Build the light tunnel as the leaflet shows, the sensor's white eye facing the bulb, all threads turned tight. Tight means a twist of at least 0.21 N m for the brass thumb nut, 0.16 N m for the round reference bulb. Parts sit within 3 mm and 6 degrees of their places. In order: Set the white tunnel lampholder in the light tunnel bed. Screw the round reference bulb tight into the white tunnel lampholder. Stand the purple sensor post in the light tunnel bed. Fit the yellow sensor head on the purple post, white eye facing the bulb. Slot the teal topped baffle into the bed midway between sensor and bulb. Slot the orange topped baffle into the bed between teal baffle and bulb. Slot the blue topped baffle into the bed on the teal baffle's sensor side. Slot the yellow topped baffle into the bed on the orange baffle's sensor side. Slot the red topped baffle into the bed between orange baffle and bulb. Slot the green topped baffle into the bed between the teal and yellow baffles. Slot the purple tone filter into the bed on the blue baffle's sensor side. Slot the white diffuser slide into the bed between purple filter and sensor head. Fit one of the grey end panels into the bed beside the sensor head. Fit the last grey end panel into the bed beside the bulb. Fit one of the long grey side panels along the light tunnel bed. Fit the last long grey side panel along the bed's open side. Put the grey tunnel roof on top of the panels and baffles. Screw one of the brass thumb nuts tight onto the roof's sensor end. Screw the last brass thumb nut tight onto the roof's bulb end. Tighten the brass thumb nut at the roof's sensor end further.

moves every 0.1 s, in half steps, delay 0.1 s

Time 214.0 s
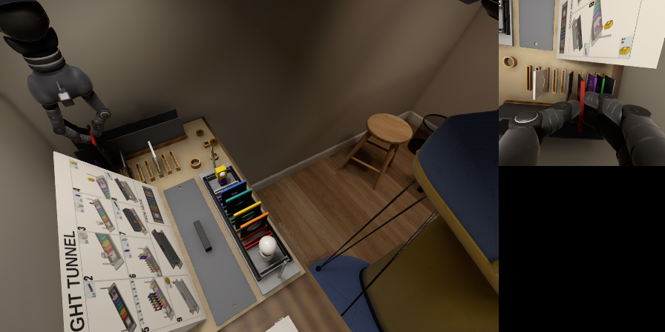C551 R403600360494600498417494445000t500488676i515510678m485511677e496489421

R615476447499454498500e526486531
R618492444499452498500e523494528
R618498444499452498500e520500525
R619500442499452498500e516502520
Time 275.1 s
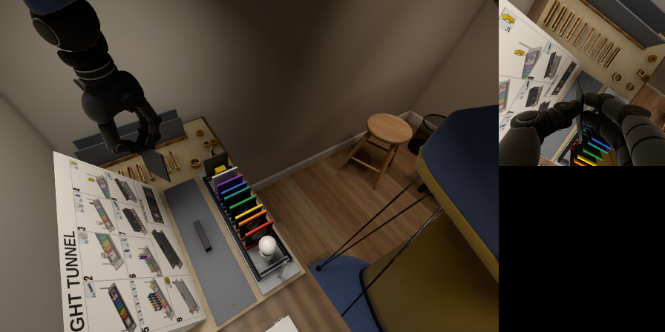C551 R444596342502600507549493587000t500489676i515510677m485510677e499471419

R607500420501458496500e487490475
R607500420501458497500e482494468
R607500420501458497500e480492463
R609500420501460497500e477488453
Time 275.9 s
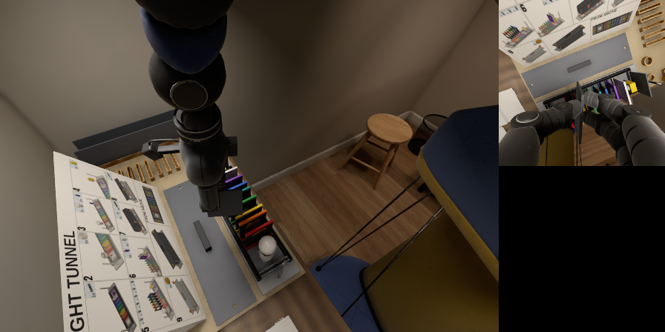C551 R488596310498600509490491599000t500489676i515510677m485510677e491464400

R602526424501460497500
R594536432499464498500
R579550443499470498500
R563560456499476498500
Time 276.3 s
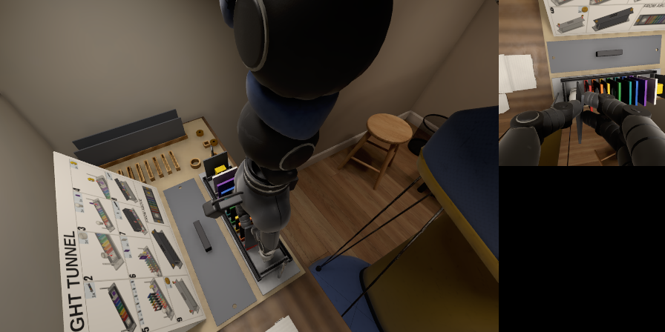C551 R508602294495599509463490592000t500489676i515510677m485510677e483465378

R546570468499484498500e470560441
R530576478499490498500e474566458
R517568488e480564475
R509554495e485552495
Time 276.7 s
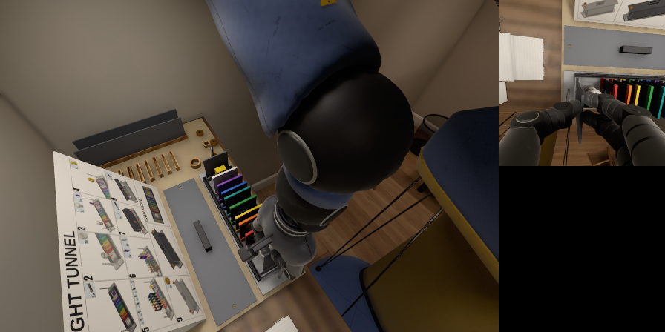C551 R516618289496599509453490588000t500489676i515510677m485510677e476477362

R504528499498500501500
R504508499
hold
hold
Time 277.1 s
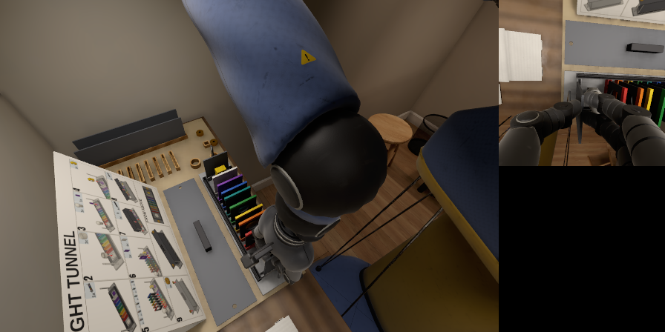C551 R517624289495600508453490588000t500489676i515510677m485510677e474484360

R501498497
hold
R499500498
R499500498
hold
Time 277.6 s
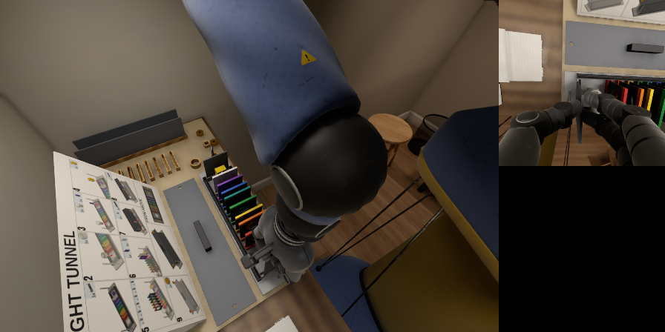C551 R516624288495600508453490588000t500489676i515510677m485510677e474484360

hold
hold
R501500497503500501500
R500504500503500503500
R500506500503500503500
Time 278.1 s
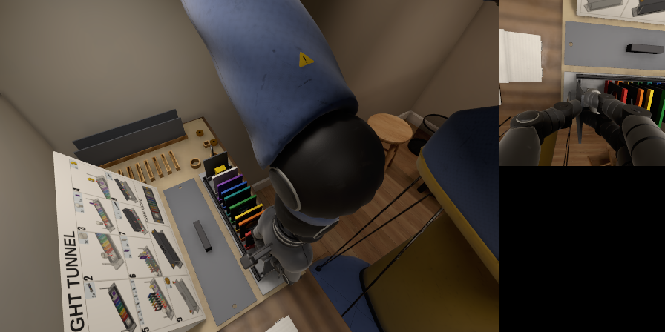C551 R516624289495599509453490587000t500489676i515510677m485510677e474484359

R502506499
R501506497503500501500
R502508499
R504508499
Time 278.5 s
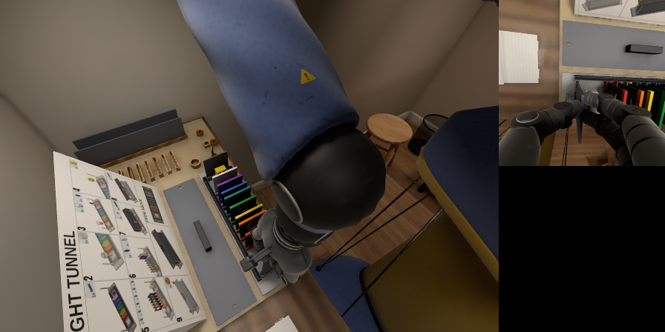C551 R516626289494599511453488587000t500489676i515510677m485510677e474485357

R504508499
R504508499
R502508499
R501508497
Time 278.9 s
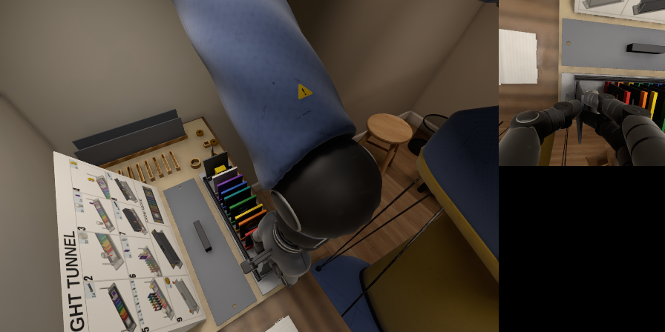C551 R516628289494599511453487587000t500489676i515510677m485510677e473487356

R501508497
R503506497
R504506499
hold
